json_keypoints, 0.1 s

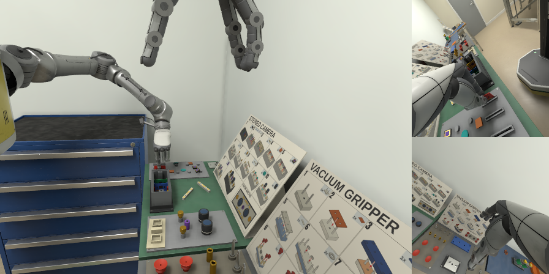R 570 -335 499, 0 0 -100, 100 0 0, 104, tips 9 -10 133, 25 112 135, 7 113 135, -11 113 131. L 526 301 49, 1 -1 -100, 0 100 -1, 0, tips 17 -41 135, 18 -54 135, 7 -47 74, -11 -44 65. Base. Camera 516 -672 509, 19 93 -32, 98 -19 4
{"right": {"points": [570.1, -334.7, 618.6, 507.9, -334.8, 498.8, 631.6, -334.7, 498.4], "thumb": [8.8, -10.0, 133.1], "index": [24.9, 112.3, 134.9], "middle": [6.5, 112.7, 135.3], "ring": [-11.4, 113.1, 131.3]}, "left": {"points": [524.9, 302.1, 168.7, 525.8, 311.3, 48.6, 525.8, 291.3, 48.8], "thumb": [16.9, -40.8, 134.8], "index": [18.1, -54.5, 135.2], "middle": [7.0, -47.1, 73.8], "ring": [-10.6, -43.6, 65.3]}, "base": [0.0, 0.0, 0.000]}

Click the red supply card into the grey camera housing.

{"right": {"points": [569.9, -334.9, 618.7, 507.7, -335.0, 498.9, 631.4, -334.9, 498.5]}, "left": {"points": [525.2, 294.3, 193.9, 525.9, 303.5, 73.8, 526.0, 283.5, 74.0], "thumb": [17.1, -48.6, 132.0], "index": [19.0, -53.2, 133.4], "middle": [7.1, -47.1, 70.8], "ring": [-10.6, -44.6, 63.3]}}
